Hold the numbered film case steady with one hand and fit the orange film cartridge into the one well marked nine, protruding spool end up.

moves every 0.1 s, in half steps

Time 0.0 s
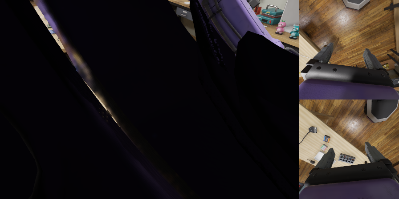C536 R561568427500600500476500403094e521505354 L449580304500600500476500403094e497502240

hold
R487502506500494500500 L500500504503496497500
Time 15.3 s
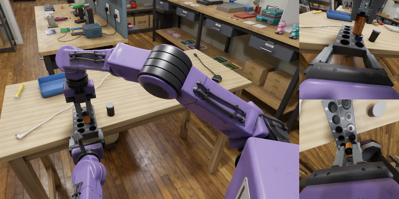C536 R442622392500600500595500531024e509551341 L442642387470521593595500530088e482616257

R446516518
R461522513
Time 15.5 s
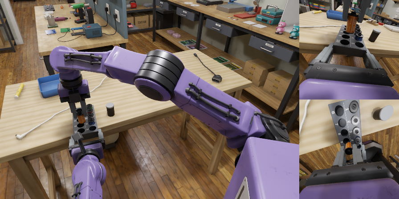C536 R437624393500600500595500531024e506556346 L442642387470521593595500530088e482616257

R478524507
R490520503
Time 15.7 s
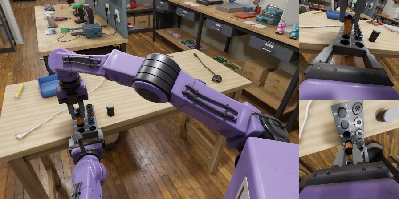C536 R436626394500600500595500531024e505558348 L442642387470521593595500530088e482616257

R496512500
hold
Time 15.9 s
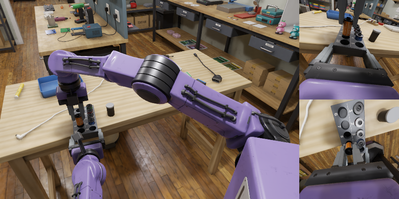C536 R435627394500600500595500531024e505559348 L442642387470521593595500530088e482616257

R500504500
hold
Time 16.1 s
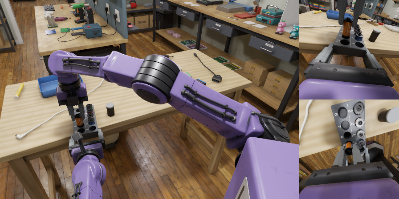C536 R435627394500600500595500531024e505559348 L442642387470521593595500530088e482616257

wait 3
R500500500
R500504500
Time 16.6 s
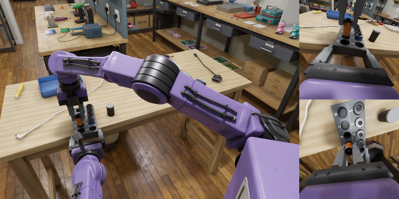C536 R435627394500600500595500531024e505559348 L442642387470521593595500530088e482616257

R500508500
R500512500
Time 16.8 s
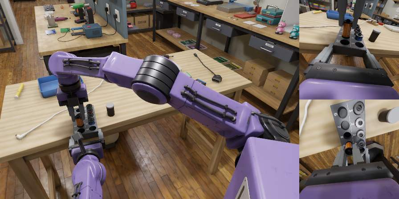C536 R435628394500600500595500531024e504560348 L442642387470521593595500530088e482616257

R500512500
R500512500
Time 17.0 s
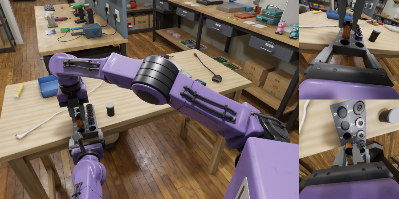C536 R435629394500600500595500531024e504560348 L442642387470521593595500530088e482616257

R500512500
R500514500
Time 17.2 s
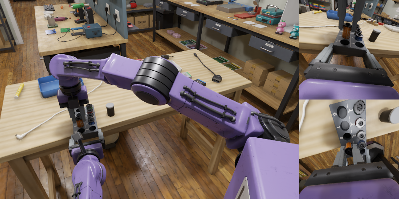C536 R435630394500600500595500531024e504560348 L442642387470521593595500530088e482616257

R500514500
R500514500
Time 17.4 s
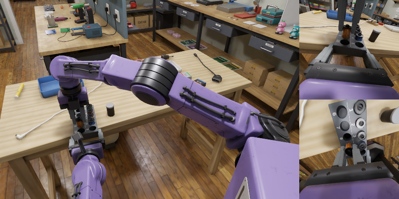C536 R435632394500600500595500531024e504561348 L442642387470521593595500530088e482616257

R500512500
R500512500
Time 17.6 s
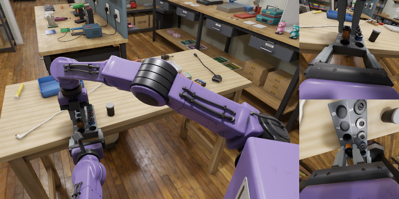C536 R435633394500600500595500531024e504561348 L442642387470521593595500530088e482616257

R500512500
R501514498
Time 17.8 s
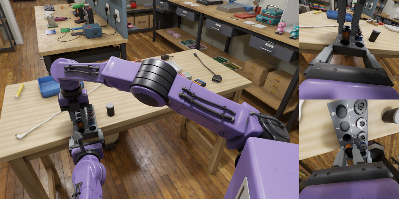C536 R435634394500600500595500531024e504561348 L442642387470521593595500530088e482616257

R501514498
R501512498
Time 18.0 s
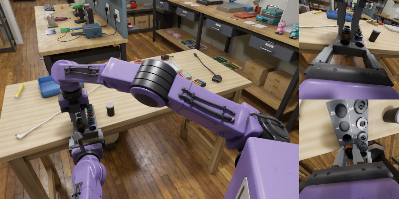C536 R435635394500600500595500531024e503562348 L442642387470521593595500530088e482616257

R500508500
hold
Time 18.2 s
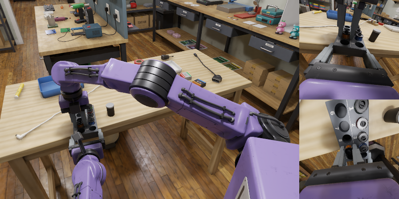C536 R435636394500600500595500531024e503562348 L442642387470521593595500530088e482616257

hold
R500502500500500500510
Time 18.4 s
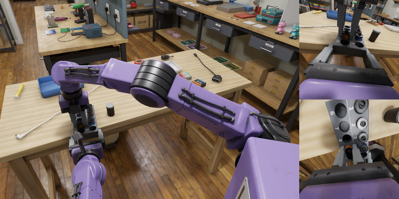C536 R435636394500600500595500531024e503562348 L442642387470521593595500530088e482616257

R500502500500500500508
hold
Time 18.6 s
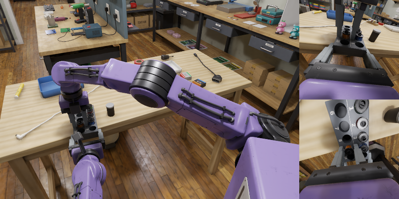C536 R435636394500600500595500531032e503562348 L442642387470521593595500530088e482616257

hold
R500492500
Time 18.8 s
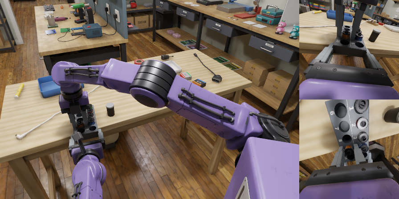C536 R435636394500600500595500531032e503562348 L442642387470521593595500530088e482616257

R500482500
R500470500e501492496
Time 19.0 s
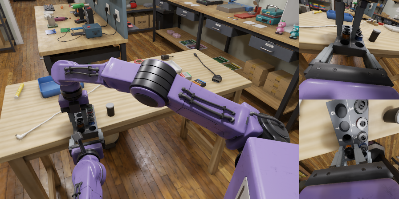C536 R435634394500600500595500531032e503562348 L442642387470521593595500530088e482616257

R500462500
R501464509
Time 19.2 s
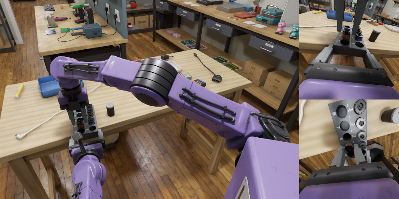C536 R435631394500600500595500531032e504561348 L442642387470521593595500530088e482616257

R503476525
R506488541
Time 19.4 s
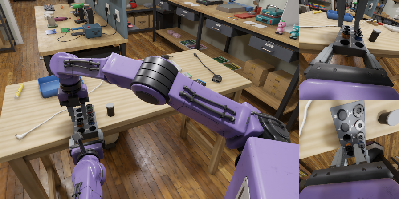C536 R435629396500600500595500531032e504560349 L442642387470521593595500530088e482616257

R508496546
R507498539
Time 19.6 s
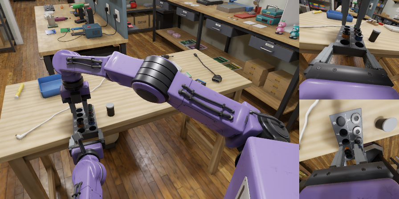C536 R436629401500600500595500531032e504562352 L442642387470521593595500530088e482616257

R505498527
R501498513500500500540 L500500500500500500510
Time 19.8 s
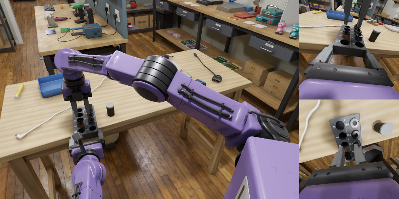C536 R437629403500600500595500531032e504562354 L442642387470521593595500530088e482616257

R500498506500500500540
R500500500500500500540
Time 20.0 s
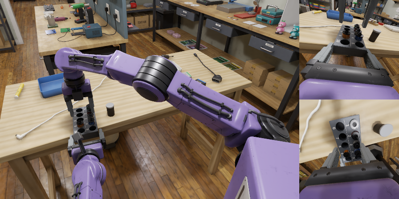C536 R436628403500600500595500531072e505563355 L442642387470521593595500530094e482616257

R500500500500500500529
hold
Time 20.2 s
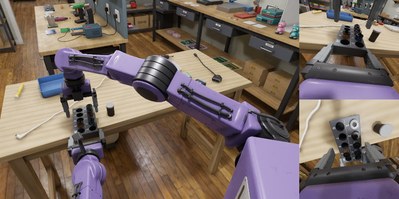C536 R436629403500600500595500531094e504563355 L442642387470521593595500530094e482616257

hold
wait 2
R500524500 L503496493
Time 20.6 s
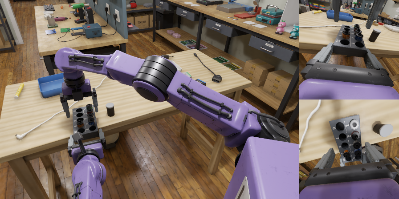C536 R436629403500600500595500531094e504563355 L442642387470521593595500530094e482616257

R500548500 L505492482
R501562498 L510484461
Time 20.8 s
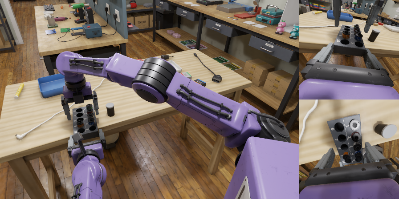C536 R437633403500600500595500531094e504564355 L442641386470521593595500530094e481616255

R498556499 L518474443
R501544498 L525458424
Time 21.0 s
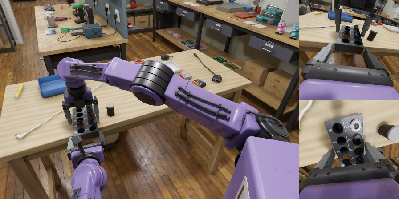C536 R436638403500600500595500531094e503566355 L444639380470521593595500531094e478617249

R501530498 L528442414
R501518498 L526436420
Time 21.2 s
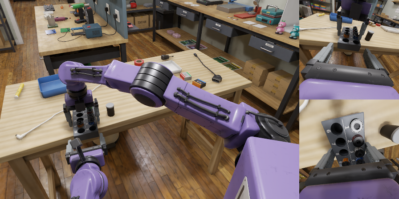C536 R436641403500600500595500531094e503567355 L446634373470521593595500531094e474617241

R500510500 L523440434
L515460461
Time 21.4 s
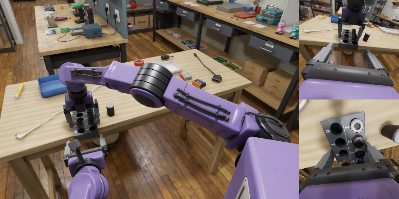C536 R436641403500600500595500531094e503567355 L448629367470521593595500531094e471615234

hold
hold
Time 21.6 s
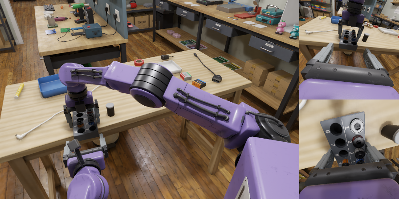C536 R436642403500600500595500531094e503567355 L448627366470521593595500531094e470613231

R500500500500500500486 L503498499
hold
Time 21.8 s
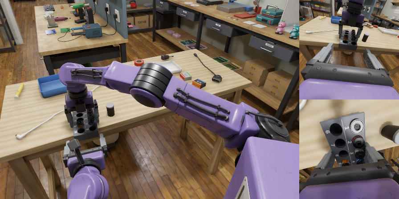C536 R436642403500600500595500531087e503567355 L449627366470521593595500531094e470613231

hold
L500500500
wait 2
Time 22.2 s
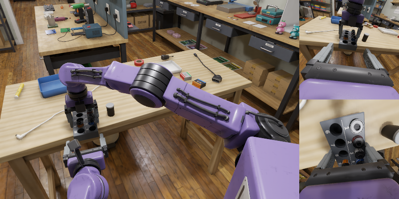C536 R436642403500600500595500531087e503567355 L449627366470521593595500530094e470613231

R500498500500500500490
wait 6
R503496499
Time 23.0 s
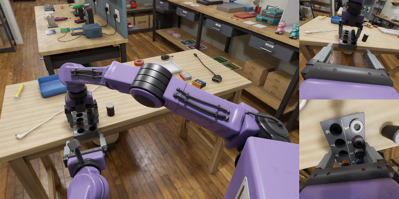C536 R436642403500600500595500531087e503567355 L448627366470521593595500530094e470613231

hold
hold
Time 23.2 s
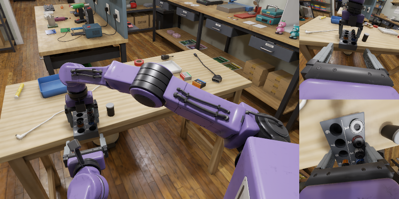C536 R437641403500600500595500531087e503567355 L449627366470521593595500530094e470613231

hold
hold
R500490500e498500495
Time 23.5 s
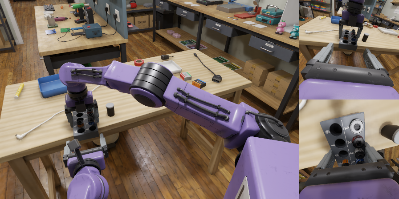C536 R437641403500600500595500531087e503567355 L448627366470521593595500530094e470613231

R500478500
R500456500
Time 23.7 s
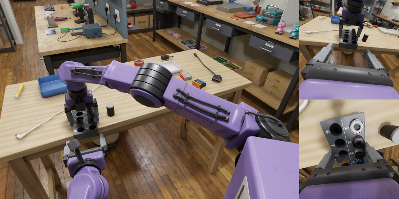C536 R437640403500600500595500531087e502567354 L448627366470521593595500530094e470613231

R500436500
R505420504500502500500
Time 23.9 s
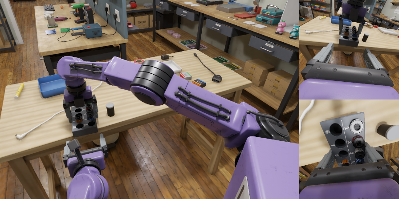C536 R436634403500600500595500531087e503565354 L448627366470521593595500530094e470613231

R513414511500506500500
R530426528500516500500
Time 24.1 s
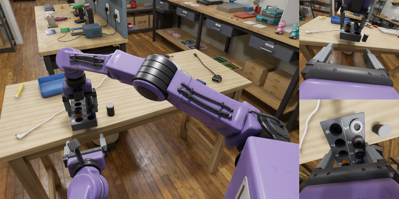C536 R438627404500600500596500529087e505562355 L448627366470521593595500530094e470613231

R549442546500526500500
R571466568500536500500e523468513
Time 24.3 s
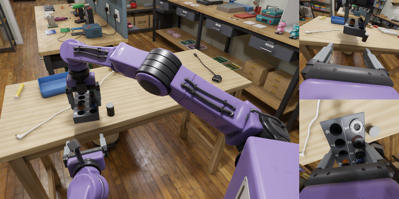C536 R442622408499600500598501521087e507559356 L448627366470521593595500530094e470613231

R586482584501542498500
R595492594501548498500
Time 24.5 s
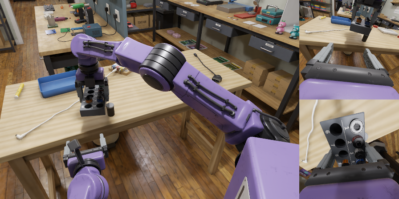C536 R449621416500600500600500508087e509556357 L449627366470521593595500530094e470613231

R598496597501550498500
R600498598500550500500
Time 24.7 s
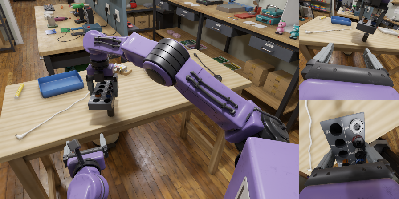C536 R458621424500600500600500493087e511555360 L448627366470521593595500530094e470613231

R602502597500548500500e525492542
R600504598500548500500
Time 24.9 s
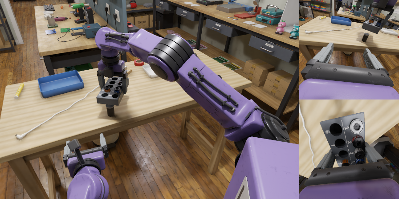C536 R466621433500600500598500479087e514553364 L449627366470521593595500530094e470613231

R600506598501548498500
R598514597501550498500
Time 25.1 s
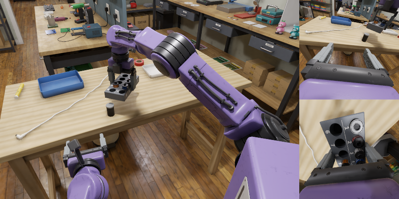C536 R475622441500600499594500465087e516554369 L448627366470521593595500530094e470613231

R597522595501548498500
R594536591502548501500
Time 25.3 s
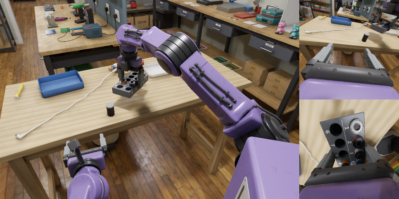C536 R483624449500600499587499452087e519555374 L449627366470521593595500530094e470613231

R588546585502546501500e523534558
R575556573502540501500e517542551
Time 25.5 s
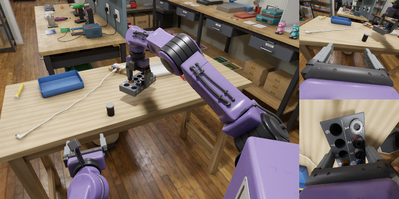C536 R490628457500600500580500440087e521558379 L449627366470521593595500530094e470613231

R559562559500532500500
R537560538500520500500
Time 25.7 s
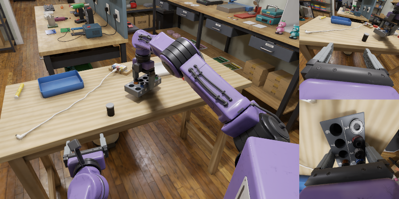C536 R495634462500600499574500433087e523562383 L449627366470521593595500530094e470613231

R522552521500512500500
R510536508
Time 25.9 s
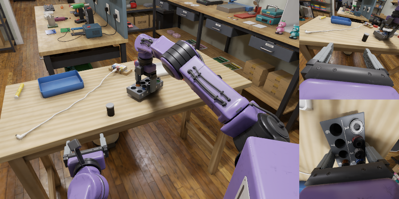C536 R497639463500600499572500431087e523565386 L449627366470521593595500530094e470613231

R504524501
R501512498
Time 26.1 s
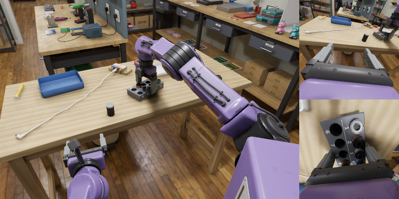C536 R497641464500600499572500430087e523566386 L448627366470521593595500530094e470613231

R499508497502500501510
hold
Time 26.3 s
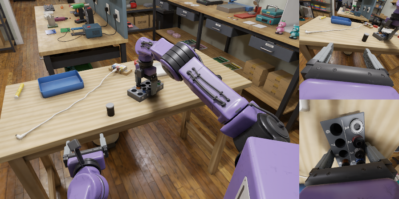C536 R497641463500600500572500430094e523566386 L449627366470521593595500530094e470613231

hold
R500500500
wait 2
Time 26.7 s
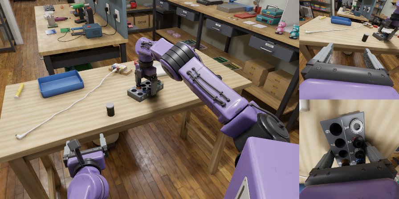C536 R497641463500600500572500430094e523566386 L449627366470521593595500530094e470613231

hold
R500486500
R500468500
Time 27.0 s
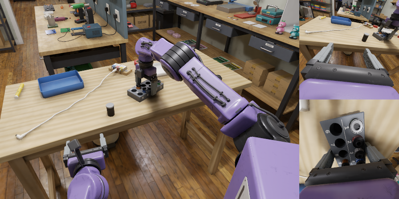C536 R497641463500600500572500430094e523566386 L449627366470521593595500530094e470613231

R500440500
R501414498
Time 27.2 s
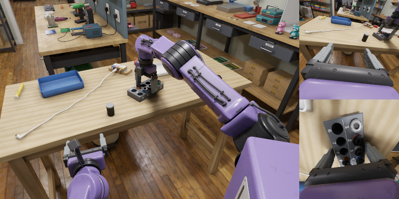C536 R497637464499600500572501430094e524564386 L449627366470521593595500530094e470613231

R502392494e514462490
R505380491e518458487
